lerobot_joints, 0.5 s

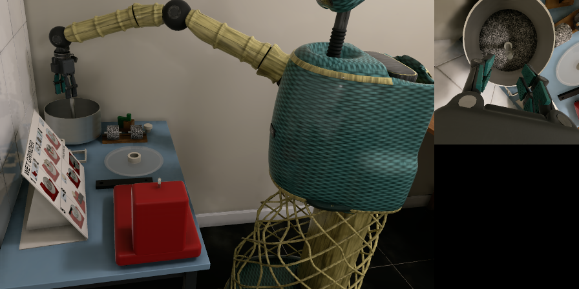R joints 114 21 12 45 -21 -70 -56, 989 -468 218, 0 0 -100, -76 66 0, 57. Torso joints 609. Base. Camera 563 1140 861, -14 -87 -47, -99 10 9
{"j1.pos": 114.1, "j2.pos": 21.0, "j3.pos": 12.4, "j4.pos": 45.4, "j5.pos": -21.2, "j6.pos": -69.8, "j7.pos": -55.7, "grip.pos": 51, "t1.pos": 609.4, "forward.pos": 0.0, "left.pos": 0.0, "turn_left.pos": 0.0}

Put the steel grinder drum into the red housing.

{"j1.pos": 113.9, "j2.pos": 22.8, "j3.pos": 11.6, "j4.pos": 48.7, "j5.pos": -21.7, "j6.pos": -66.3, "j7.pos": -56.3, "grip.pos": 51, "t1.pos": 609.4, "forward.pos": 0.0, "left.pos": 0.0, "turn_left.pos": 0.0}
